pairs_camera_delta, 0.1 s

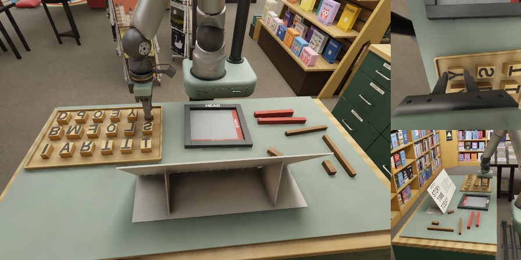R -160 -69 712, -2 71 70, 10 70 -71, 39. Camera 498, 2 -72 -70

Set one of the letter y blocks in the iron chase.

position x=+0 y=-6 z=-6 grip=-9
